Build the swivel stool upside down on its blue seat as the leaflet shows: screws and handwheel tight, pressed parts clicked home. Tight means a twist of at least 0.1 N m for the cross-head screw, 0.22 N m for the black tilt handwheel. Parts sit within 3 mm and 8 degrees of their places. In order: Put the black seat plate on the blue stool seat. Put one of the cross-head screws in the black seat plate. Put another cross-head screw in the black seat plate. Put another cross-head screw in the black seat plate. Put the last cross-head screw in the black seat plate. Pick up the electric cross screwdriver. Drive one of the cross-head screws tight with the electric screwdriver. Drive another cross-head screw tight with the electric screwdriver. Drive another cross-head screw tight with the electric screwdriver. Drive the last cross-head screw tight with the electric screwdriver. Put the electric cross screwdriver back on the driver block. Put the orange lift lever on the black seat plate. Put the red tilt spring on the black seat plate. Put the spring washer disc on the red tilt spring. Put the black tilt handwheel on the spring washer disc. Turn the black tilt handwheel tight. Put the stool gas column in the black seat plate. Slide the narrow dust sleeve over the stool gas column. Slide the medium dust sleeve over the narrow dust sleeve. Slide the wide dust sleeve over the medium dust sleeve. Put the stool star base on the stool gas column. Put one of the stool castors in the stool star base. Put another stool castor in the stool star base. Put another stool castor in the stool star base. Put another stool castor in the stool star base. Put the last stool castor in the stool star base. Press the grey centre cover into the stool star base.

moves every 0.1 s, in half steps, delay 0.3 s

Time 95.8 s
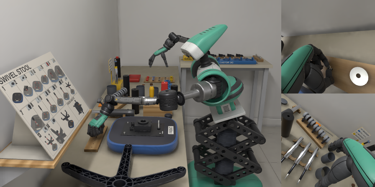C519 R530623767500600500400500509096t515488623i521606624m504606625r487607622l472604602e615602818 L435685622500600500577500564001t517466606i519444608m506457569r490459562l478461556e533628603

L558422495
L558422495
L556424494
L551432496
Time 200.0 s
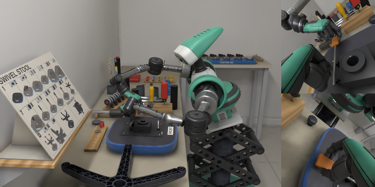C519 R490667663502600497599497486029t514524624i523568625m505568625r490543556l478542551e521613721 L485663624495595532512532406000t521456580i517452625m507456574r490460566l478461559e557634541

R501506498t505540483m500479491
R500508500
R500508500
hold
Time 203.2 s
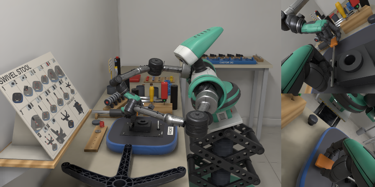C519 R489668661502600498599498489029t515523624i523568625m507568625r490543556l478542551e521614719 L486665624496594533512533406000t521456580i517453624m507456574r490460566l478461559e558634540

hold
Li500501500
hold
Li500501500
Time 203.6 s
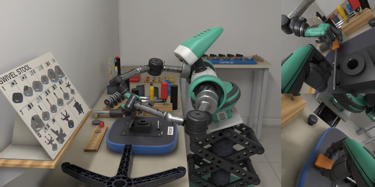C519 R489668661502600498599498489029t516523624i523568625m507568625r490543556l478542551e521614719 L486661624496594532512533406000t521456580i517452624m507456574r490460566l478461559e558633540

R500494500 L500504500500498500500
R498490499500498500500 L498506499500496500500i500499500
R498492499501494498500 L498506499500496500500
R497496501503492499500 L498506499500496500500
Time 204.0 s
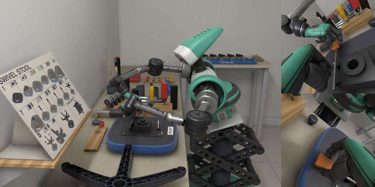C519 R489668661502600498599498489029t516523624i523568625m506568625r490543556l478542551e521614719 L486661624496594533512533406000t521456580i517453624m507456574r490460566l478461559e558633540

R496498500503494499500t503541482e500512487 L499508497498496499500
R496498500503494499500e500514487 L499508497498496499500i500498501
R497502501e499514493 L500506500500496500500
R500508500e499514502 L500506500
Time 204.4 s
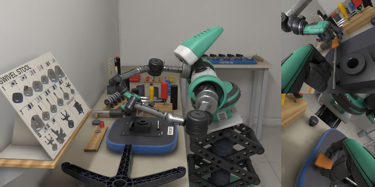C519 R489666661502600499600498493029t517523625i523568625m506568625r490543556l478542551e521614717 L485662624495595532515533407000t521456580i518454624m507456574r490460566l478461559e558633540

R500508500e499514502 L500504500500498500500
R500508500e501512503
Rt502541483
R502502501
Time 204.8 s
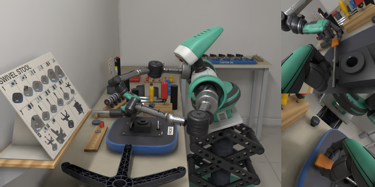C519 R488667661503600500600497495029t517523624i523568625m506568625r490543556l478542551e521617715 L485664624494595532517532407000t521456580i518452624m507456574r490460566l478461559e559633540

hold
hold
R504494502 L500498500500502500500
R505490503500502500500 L502498501500504500500
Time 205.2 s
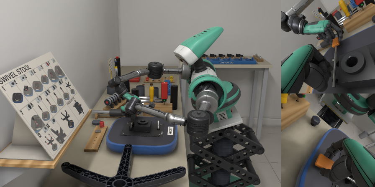C519 R488668661503600500600497495029t516523624i523568625m506568625r490543556l478542551e521618715 L485664624494595532518532407000t521456580i518452625m507456574r490460566l478461559e559632540

R507492503502506501500 L502498501502504501500
R509496504502506501500 L501498503502504501500
R507500503 L502498501500504500500
R504506502 L502498501500504500500
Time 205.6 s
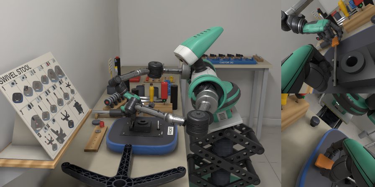C519 R489667662503600500600497494029t515523624i523568625m506568625r490543556l478542551e521618716 L485664624495595532516532407000t521456580i518452625m507456574r490460566l478461559e559633540

R502510501 L500498500500504500500
R500508500
R500504500 L500500500500502500500
L502500501
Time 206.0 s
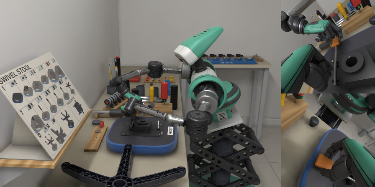C519 R490668662502600501600498492029t515523624i523568625m506568625r490543556l478542551e521618719 L486664624496594533513533406000t521456580i518452625m507456574r490460566l478461559e558633540

hold
hold
R500494500
R500488500 L502500501499500502500
R501486494502500501500
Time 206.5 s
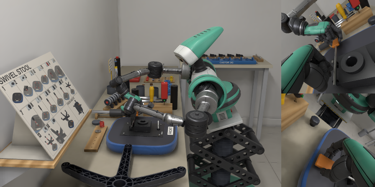C519 R490669662502600500600498492029t515523624i523568625m506568625r490543556l478542551e521619719 L486664624496594533512533406000t521456580i518452625m507456574r490460566l478461559e557634541

R503490488
R503498490503500499500
R501504498
R500508500
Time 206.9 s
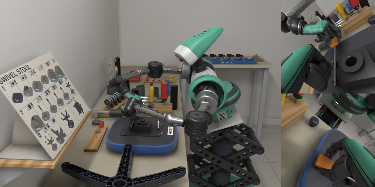C519 R490667662502600501600498492029t515523624i523568625m506568625r490543556l478542551e521618718 L486664624495595532512533406000t521456580i518452625m507456574r490460566l478461559e558634540

R500508500
R500506500
hold
hold
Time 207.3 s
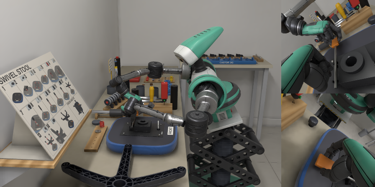C519 R490668661503600502600498492029t515523624i523568625m506568625r490543556l478542551e521618717 L486664624495595532512533406000t521456580i518452625m507456574r490460566l478461559e558634540

hold
L498500499
L496504500498498499500
L496508500
L497510501501500498500
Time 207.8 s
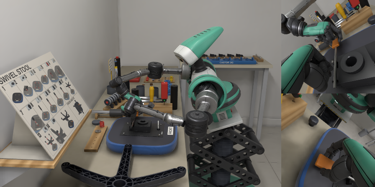C519 R490668661502600502600498492029t515523624i523568625m506568625r490543556l478542551e521619716 L486664624495595532512533406000t521456580i518452625m507456574r490460566l478461559e558634540

L497510501
L499510502500500500500
L502510501
L502510501
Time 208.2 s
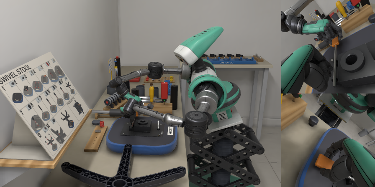C519 R490668661503600502600498492029t515523624i523568625m506568625r490543556l478542551e521619717 L485666624496595532512532406000t521456580i518452625m507456574r490460566l478461559e557634541

L500512500i499500500
L500512500
L501510498
L503510499
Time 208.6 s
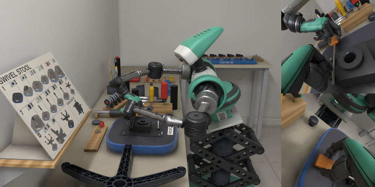C519 R490668661502600502600498492029t515523624i523568625m507568625r490543556l478542551e521619717 L485668624496595532513532406000t521456580i518452625m507456574r490460566l478461559e557635541

L502510501
L502512501
L500516500
L500518500
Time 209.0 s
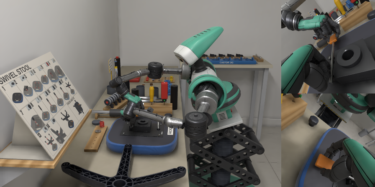C519 R490668661502600502600498492029t515523624i523568625m507568625r490543556l478542551e521619717 L485670624496595532513532406000t521456580i517452625m507456574r490460566l478461559e557635541

L501522503
L501526503t500501501
L501528503
L501532503t500502501i500501500
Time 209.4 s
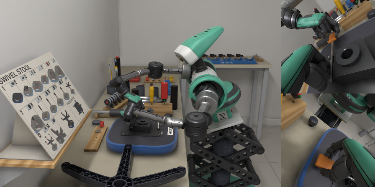C519 R490667661502600502600498492029t515523624i523568625m506568625r490543556l478542551e521619716 L485671624495595532513532406000t521455580i517452625m507456574r490460566l478461559e557636541

L501538503
L501542503t500503502
R496502500 L496504500500500500500
hold
Lt501504502
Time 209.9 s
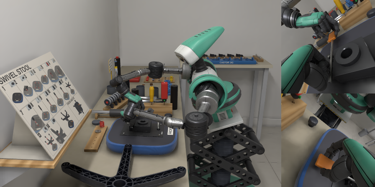C519 R491667661502600502600498492029t515523624i523568625m506568625r490543556l478542551e521618716 L485671623495595531513532406000t521454579i517452625m507456574r490460566l478461559e557636541

hold
hold
Lt500501501
hold
